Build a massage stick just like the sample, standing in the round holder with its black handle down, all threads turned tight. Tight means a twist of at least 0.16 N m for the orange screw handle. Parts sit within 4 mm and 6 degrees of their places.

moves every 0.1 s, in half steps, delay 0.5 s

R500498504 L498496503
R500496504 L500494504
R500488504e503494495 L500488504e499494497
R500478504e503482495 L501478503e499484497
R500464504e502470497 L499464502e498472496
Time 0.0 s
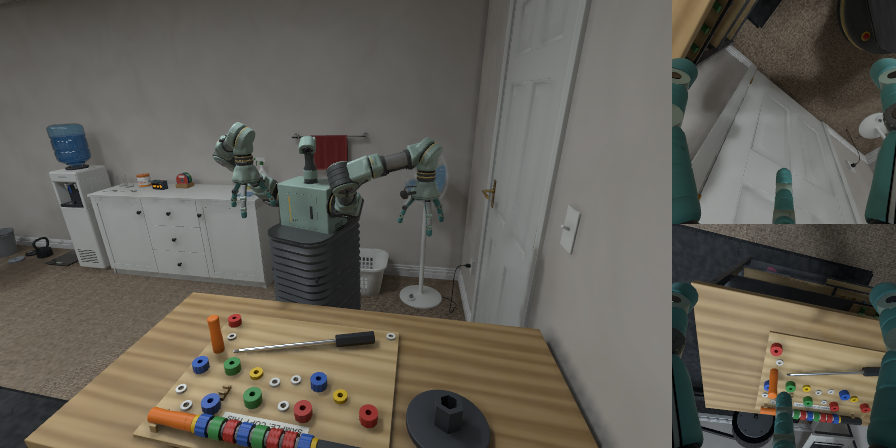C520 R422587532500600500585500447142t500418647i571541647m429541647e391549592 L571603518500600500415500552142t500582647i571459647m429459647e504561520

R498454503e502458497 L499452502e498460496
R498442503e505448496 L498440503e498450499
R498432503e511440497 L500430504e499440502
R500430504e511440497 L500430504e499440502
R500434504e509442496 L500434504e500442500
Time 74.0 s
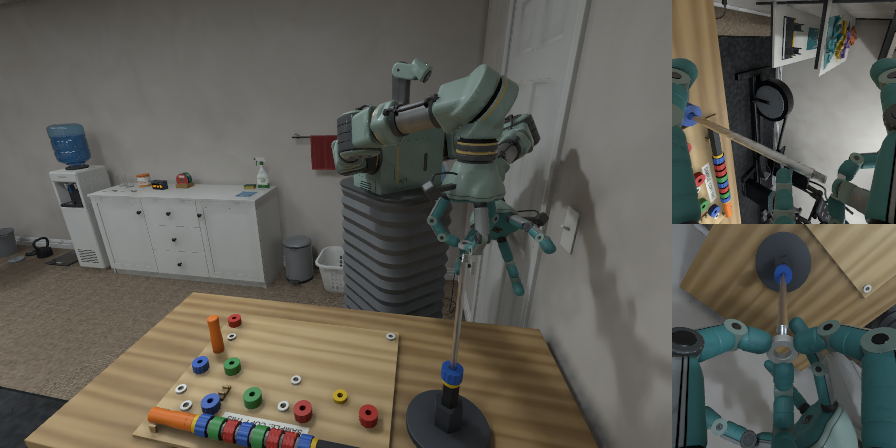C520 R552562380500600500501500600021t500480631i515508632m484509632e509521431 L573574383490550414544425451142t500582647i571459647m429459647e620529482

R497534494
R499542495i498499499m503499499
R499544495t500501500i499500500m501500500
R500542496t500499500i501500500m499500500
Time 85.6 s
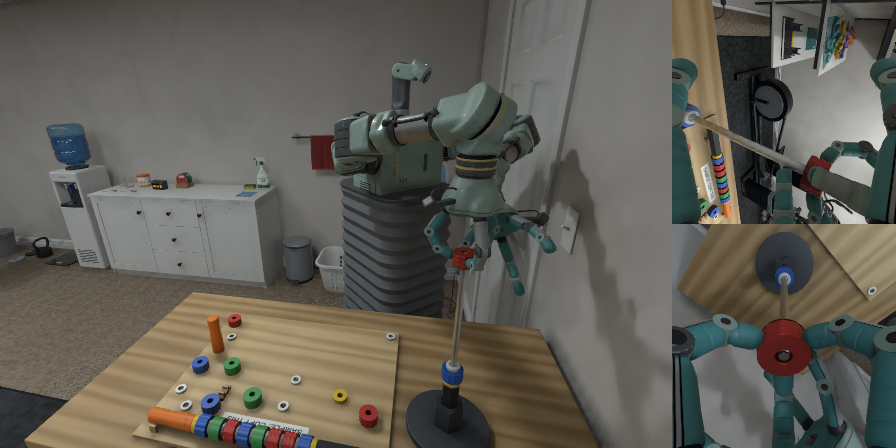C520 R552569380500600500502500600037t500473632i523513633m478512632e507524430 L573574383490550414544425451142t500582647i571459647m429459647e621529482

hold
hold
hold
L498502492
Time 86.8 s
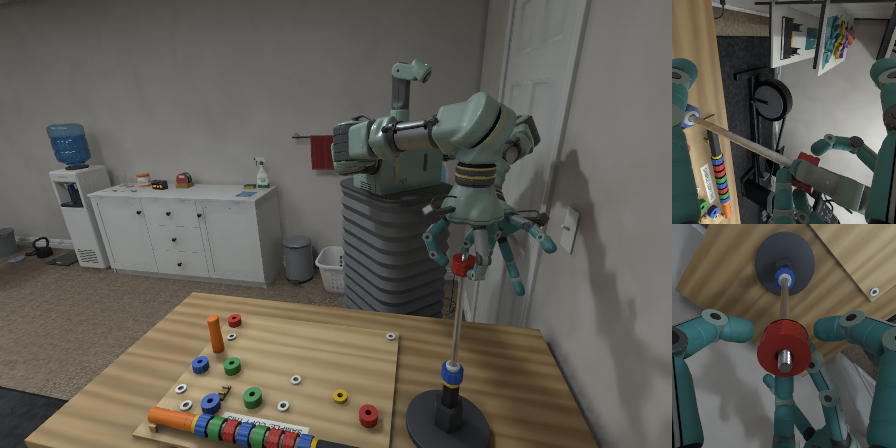C520 R552571380500600500502500600054t500465635i530517637m470518636e507526430 L573574383490550414544425451142t500582647i571459647m429459647e621529482

R476396498500502500500i496498497m504498497 L499624490
R438418503500506500500t500502499i496498499m504498499 L500636496
R397458510502510501500i496498500m504498500 L499640497
R366506515502514501500m503498500 L497640498
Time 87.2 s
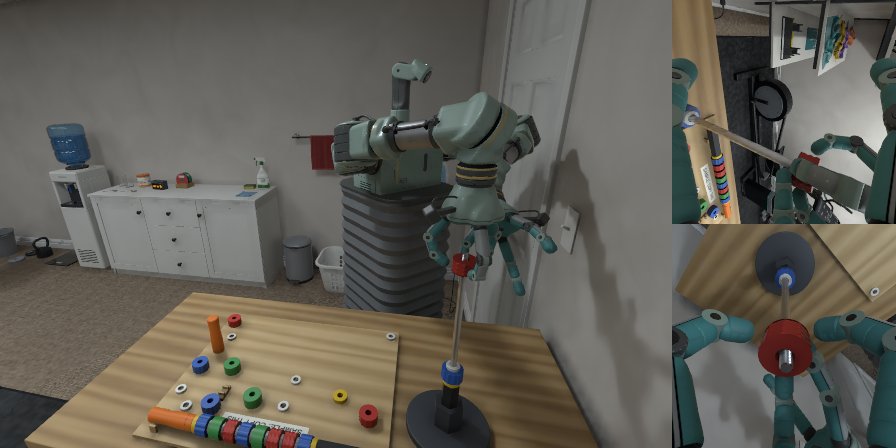C520 R552570379500600500502500600054t500465635i530517636m470518636e508524430 L573576382490550414544425451142t500582647i571459647m429459647e621532482

R355540515503516499500t500501500e344528514 L495636497
R362570515501518498500t500503500 L495620497
R376592514501522498500 L498598499
R395610513500524500500 L502570504
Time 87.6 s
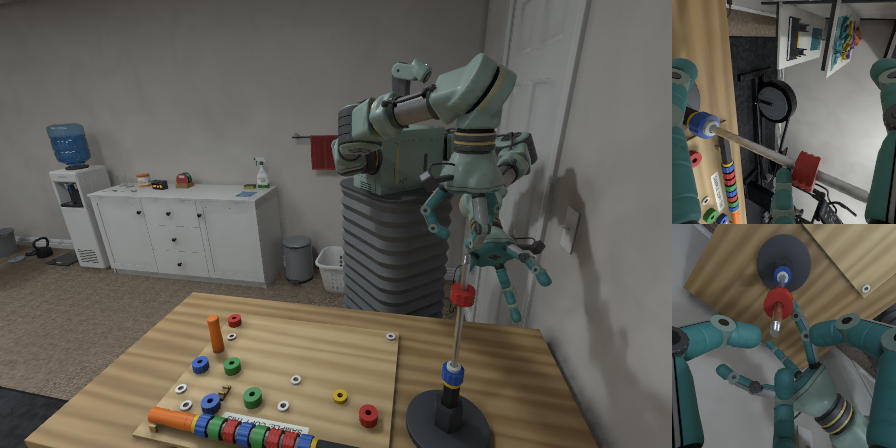C520 R550556380500600499502501600043t500471633i526515633m474515633e509517433 L573591382490550414544425451142t500582647i571459647m429459647e620542481

R408620511502526501500 L504550509
R416628509502528501500 L507534516
R417632507502528501500 L504524521e542504508
R415632506500528500500 L503514515
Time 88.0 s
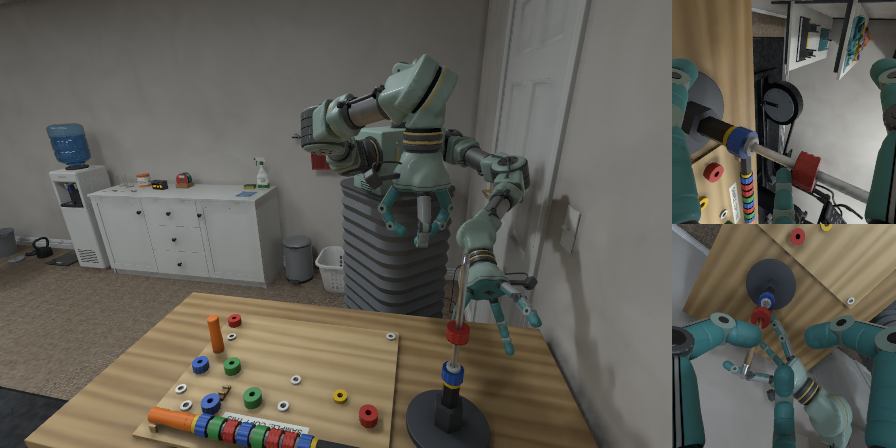C520 R526561383500600500512500599038t500473633i523513633m477513633e481522435 L573614382490550414544425451142t500582647i571459647m429459647e618561481

R413632507500528500500
R412632509501528498500
R412632509501528498500
R413632510501528498500
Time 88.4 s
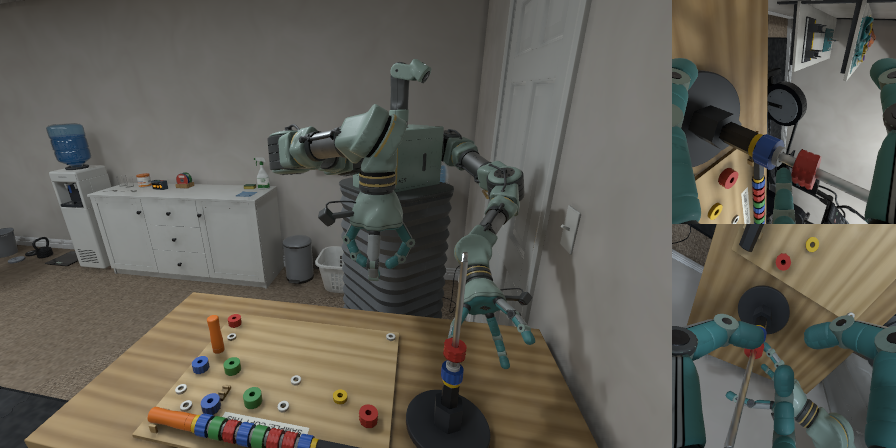C520 R513576386500600500523500597037t500474633i523513633m477513633e470531437 L573621384490550414545425451142t500582647i571459647m429459647e619565482

R416632509500528500500
R416632509500528500500
R414634508500526500500
R414634508500526500500
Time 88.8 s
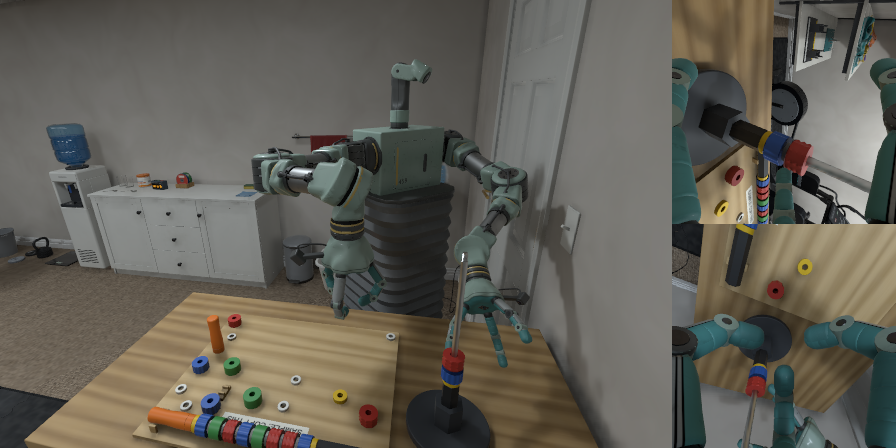C520 R498599388500600500540500592037t500474633i523513633m477513633e457545443 L573622387490550414545425451142t500582647i571459647m429459647e621565482

R414634508500524500500
R414634508500522500500
R417630507500520500500
R427616506500516500500
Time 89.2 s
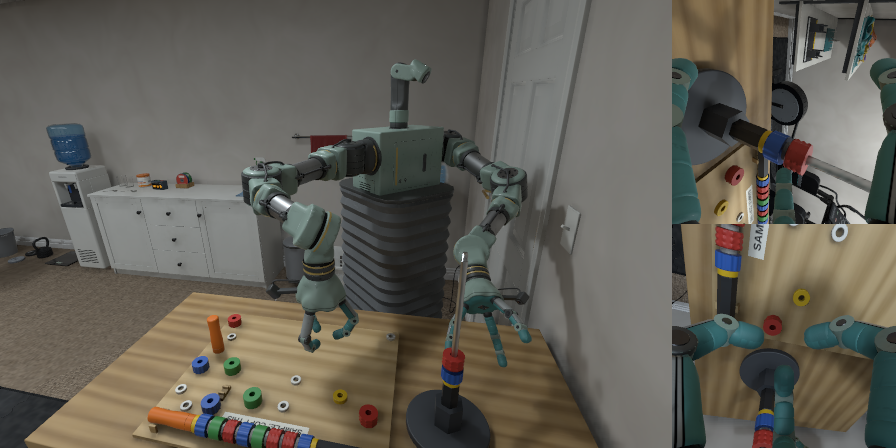C520 R487617390500600501551500586037t500474633i523513633m477513633e451551447 L573622387490550414545425451142t500582647i571459647m429459647e621565482

R442594504
R463562499499506502500
hold
R491514495
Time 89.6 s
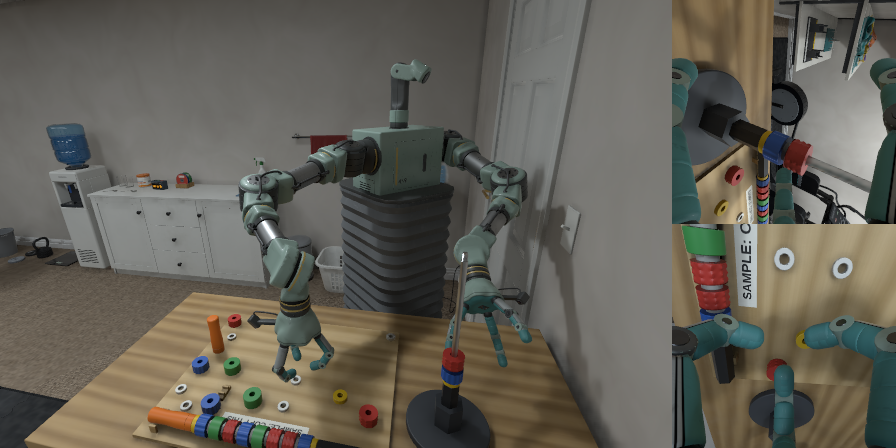C520 R472639392500600501564499577037t500474633i523513633m477513633e448560451 L573622387490550414545425451142t500582647i571459647m429459647e621565482

hold
R496504495500500500500
hold
R498514496
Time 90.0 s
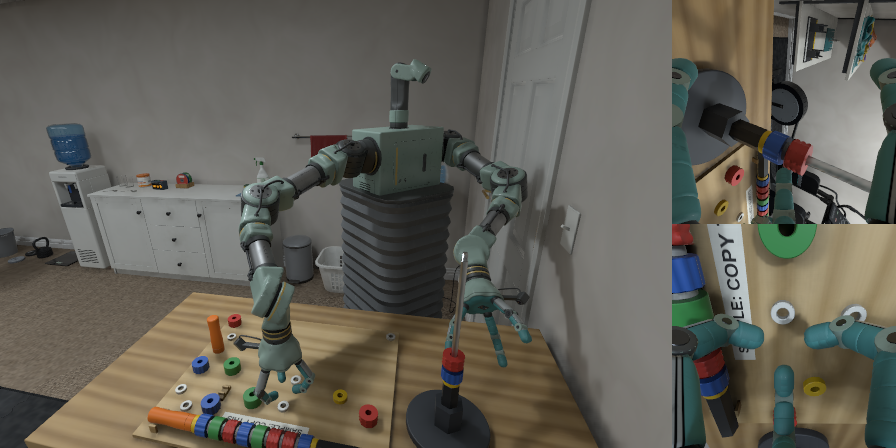C520 R464653393500600501568499573037t500474633i523513633m477513633e449565451 L573622387490550414545425451142t500582647i571459647m429459647e621565482

R498532496
R496550495
R496560495
R497558494t500504500i495497500m504497500
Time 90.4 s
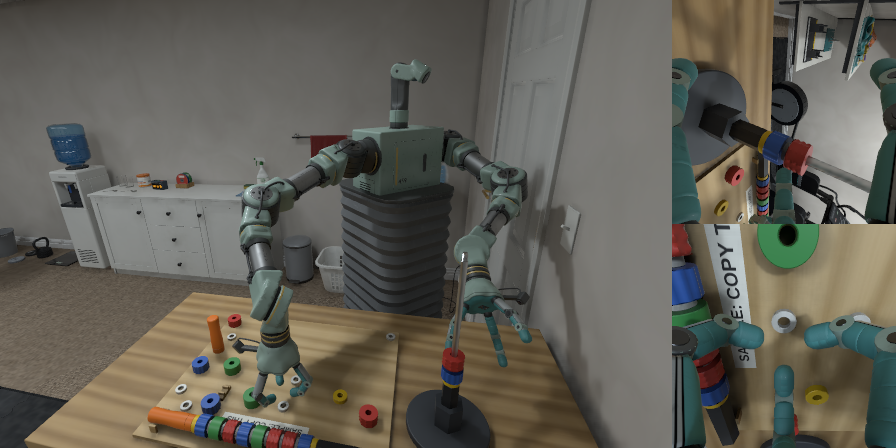C520 R463654393500600500568500573037t500474633i523513633m477513633e448565451 L573622387490550414545425451142t500582647i571459647m429459647e621565482

R497548494
R497534494t500504500i495497500m504497500
R497522494t500503500i495497500m505498500
Rt500503500i495497500m505498500
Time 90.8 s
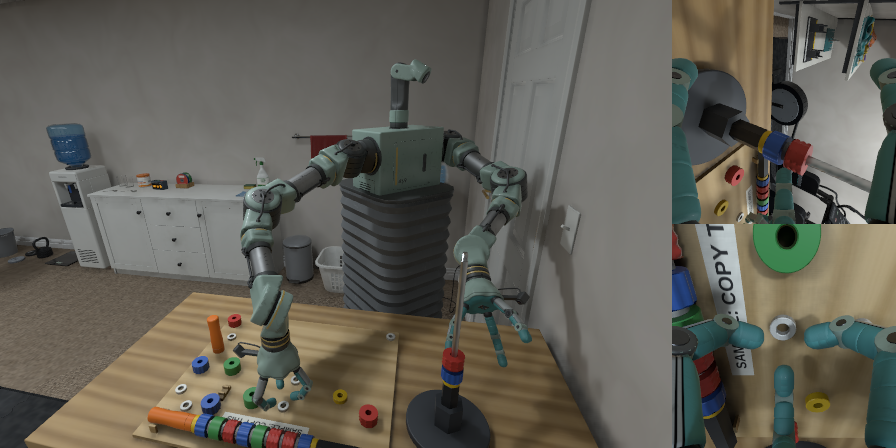C520 R463659394500600500568500573037t500474633i523513633m477513633e450568450 L573622387490550414545425451142t500582647i571459647m429459647e621565482

R496510495t500504500i495497500m505498500
Rt500500499i499499499m501499499
Rt500501498i497498497m503498497
Rt500503497i494497496m505497496
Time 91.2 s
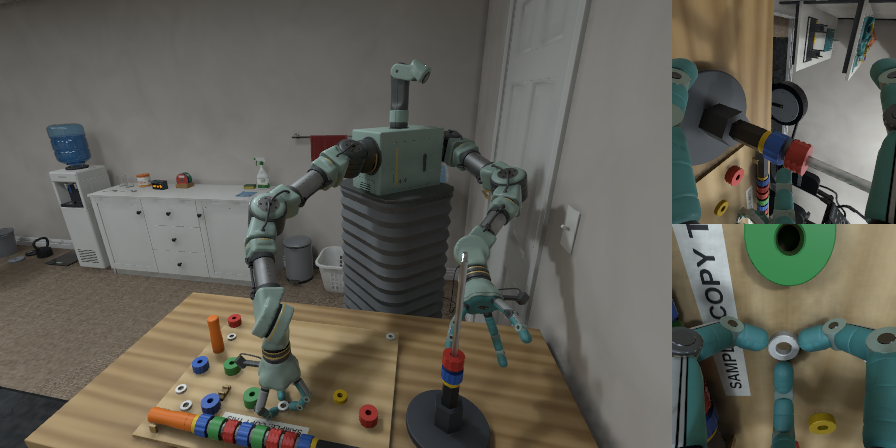C520 R463664393500600500568500573027t500478633i518510633m481510633e452571450 L573622387490550414545425451142t500582647i571459647m429459647e621565482

Ri495497497
R499502495
R499484495
R501458494e468456511
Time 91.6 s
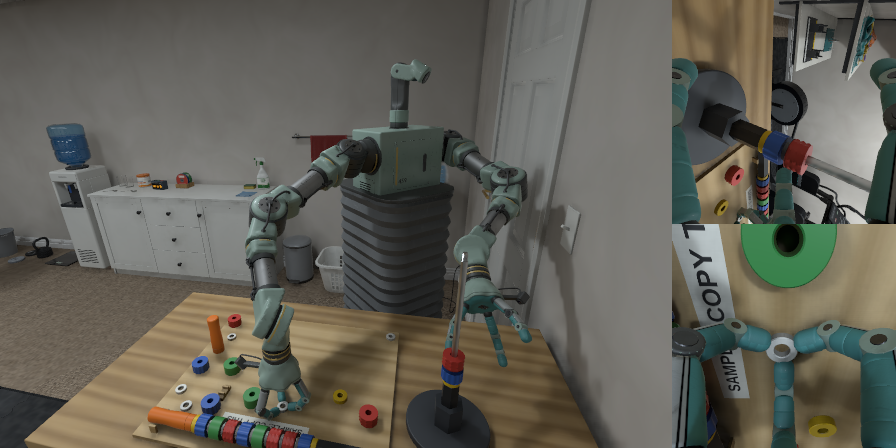C520 R463665394500600500568500573022t500479632i515509632m484509632e453571450 L573622387490550414545425451142t500582647i571459647m429459647e621565482

R509422492e458436520
R524394491501498498500e457426519
R544378488501492498500
R562374485501486498500
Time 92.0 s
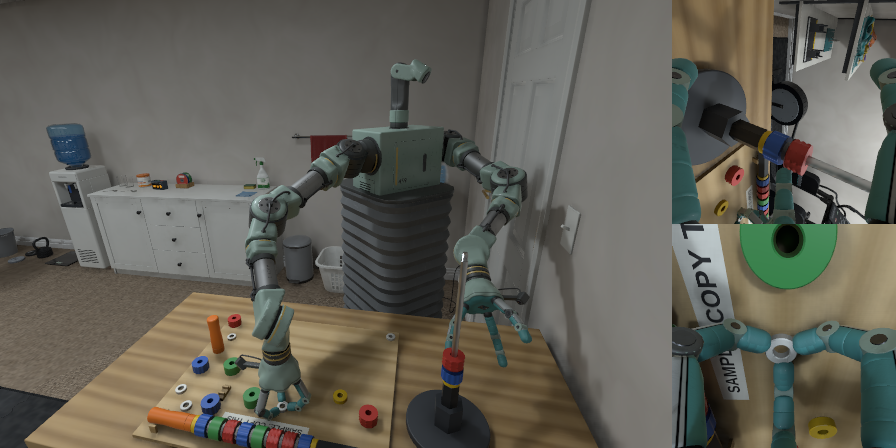C520 R463665394500600500568500573020t500480632i514508632m485509632e452571450 L573622387490550414545425451142t500582647i571459647m429459647e621565482

R575374483500480500500
R580374482500478500500
R582374483500476500500
R582374483502474501500 L499500495
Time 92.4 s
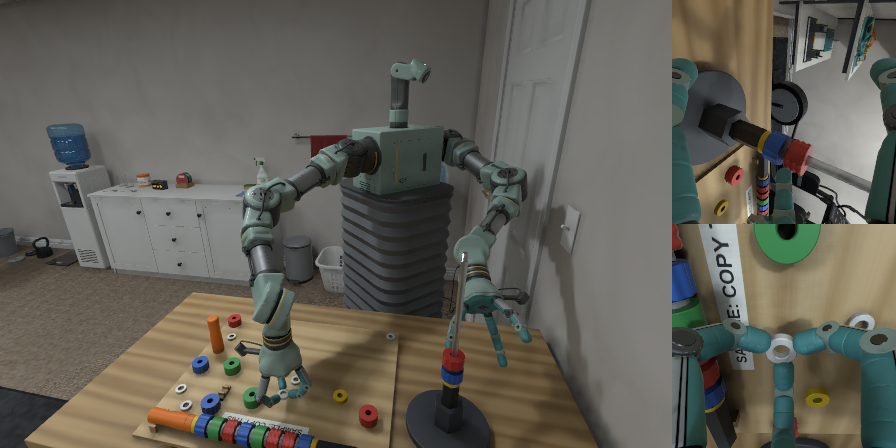C520 R465653393500600500568500573020t500480632i514508632m485509632e449565451 L573622387490550414544425451142t500582647i571459647m429459647e621565482

R584374482502472501500 L499480495
R584374482502472501500 L499456495
R584376482500472500500 L499426495
R584376482501472498500 L500408496
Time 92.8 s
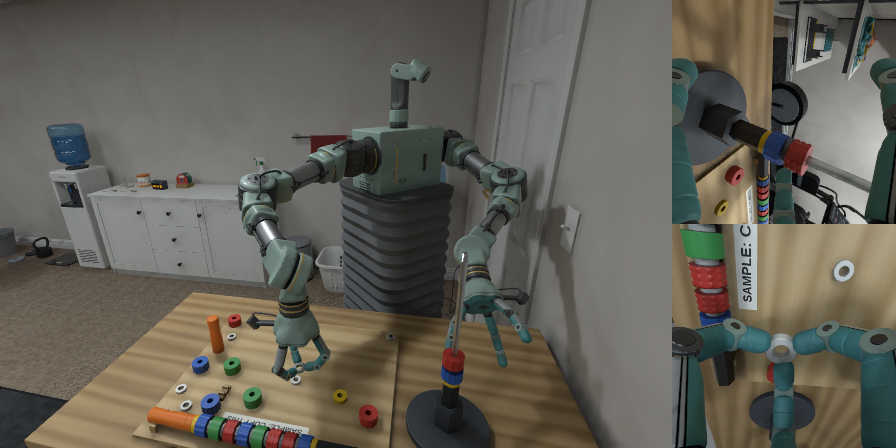C520 R478630391500600499559500581020t500480632i514508632m485509632e448555450 L573622387490550414545425451142t500582647i571459647m429459647e621565482

R584376482501472498500 L500396496
R584374482503472499500 L500392496
R584374482502472501500 L498390496
R584374482502472501500 L498390496
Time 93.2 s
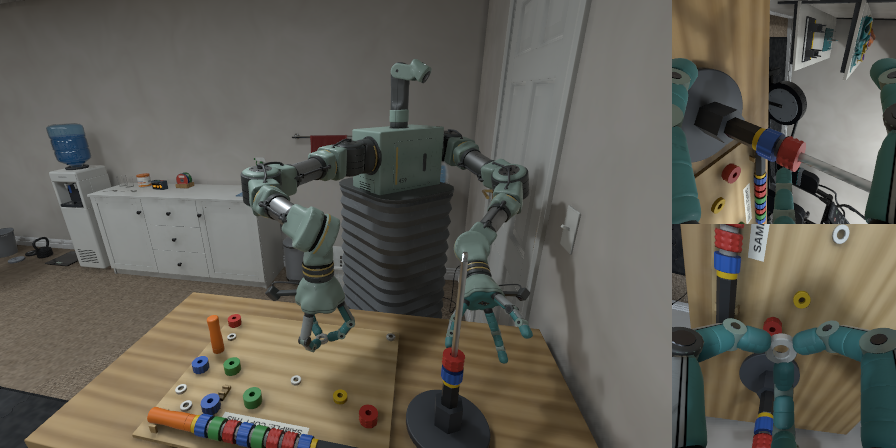C520 R491610389500600500547500588020t500480632i514508632m485509632e453549445 L573616387490550414545425451142t500582647i571459647m429459647e622561482

R586376483500472500500 L499390495
R587376481500472500500 L498394492
R593382483500472500500 L498408487
R600390479500472500500 L498426480
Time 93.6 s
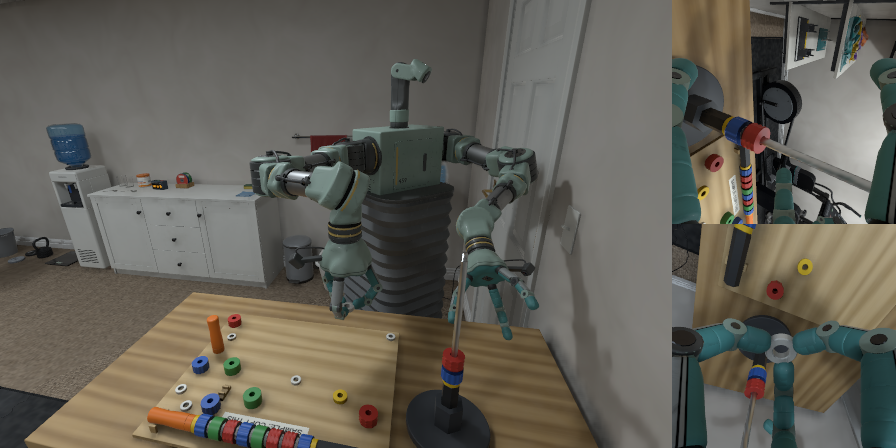C520 R503593387501600500535500594020t500480632i514508632m485509632e459543441 L573602387490550414545425451142t500582647i571459647m429459647e624552482

R615410477500474500500 L495448472
R626432474500478500500 L496464467
R631464474500482500500 L495482472
R622492476500488500500
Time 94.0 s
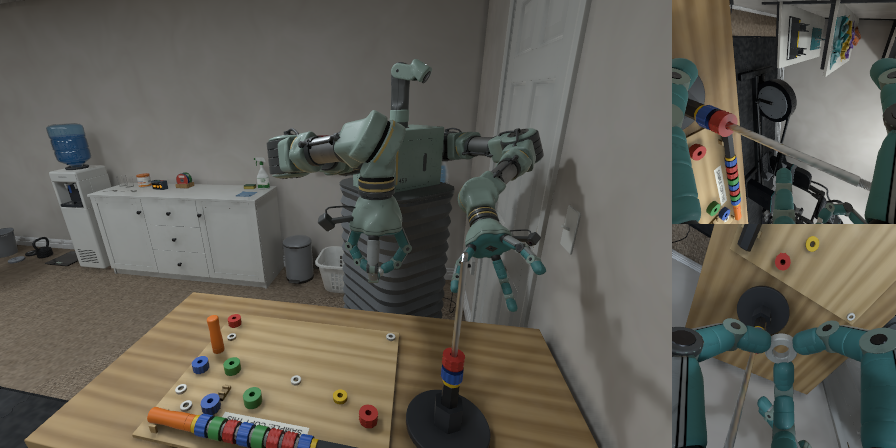C520 R518571385500600500518500598020t500480632i514508632m485509632e475529436 L573583387490550414545425451142t500582647i571459647m429459647e625536482

R603516479500492500500
R577530482 L498500492
R547528486
hold
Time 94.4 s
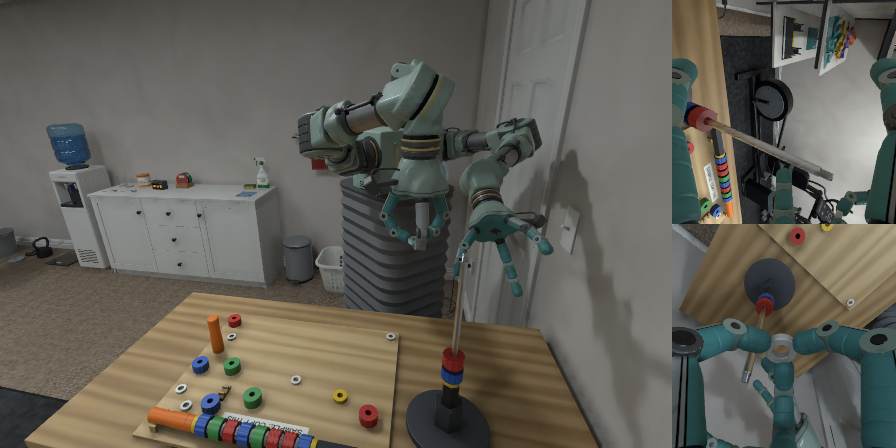C520 R534559383500600500506500600020t500480632i514508632m485509632e489521433 L573576384490550414545425451142t500582647i571459647m429459647e623532483

hold
hold
hold
hold
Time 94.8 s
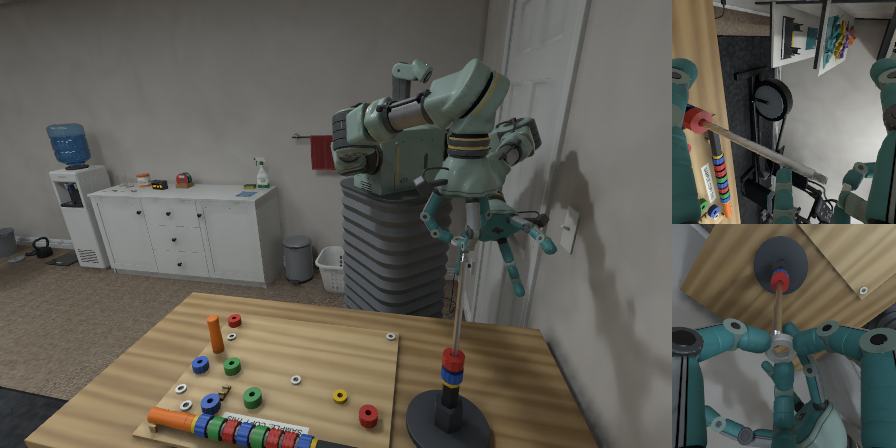C520 R550561380500600500502500600020t500480632i514508632m485509632e506520432 L573575383489550414545425451142t500582647i571459647m429459647e622531482

R503510495 L501504491
R505518496t500503499i496496498m504497498 L500506488
R505524496
R500528496
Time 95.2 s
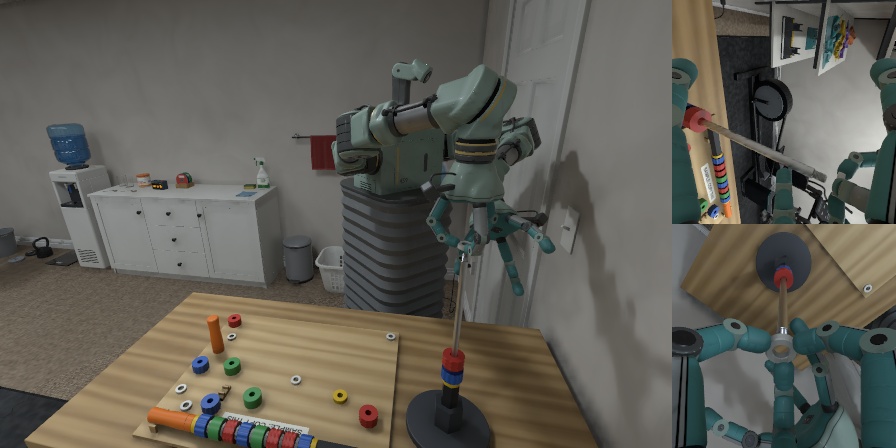C520 R551562380500600500502500600020t500480632i514508632m485509632e509521431 L572574383490550414544425451142t500582647i571459647m429459647e622531482

R499534495
R498542496t500502499i497498498m503498498
R499544495t500501499i499499499m501499499
R500540496t500499500i501500500m499500500
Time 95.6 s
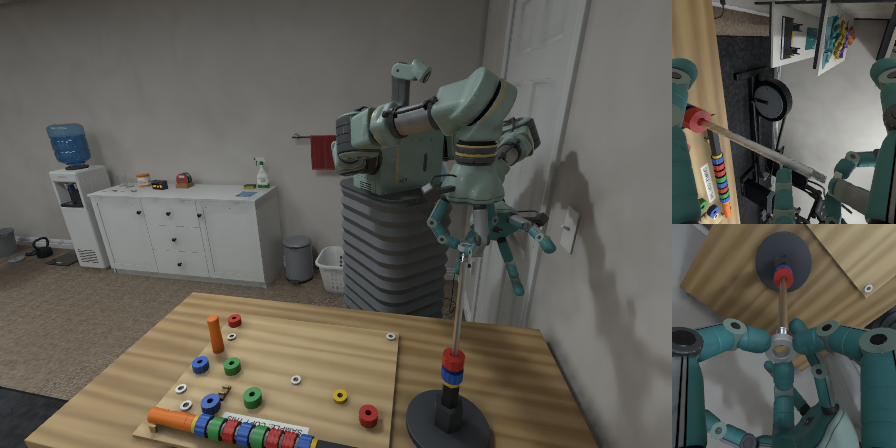C520 R552563380500600500502500600020t500480632i515508632m485508632e509522431 L573575383490550414545425451142t500582647i571459647m429459647e622531482

R501532494t500498500i502501500m498501500
R501522494t500497500i503502500m497502500
Rt500496500i504502500m496502500
Rt500495500i507505500m494504500
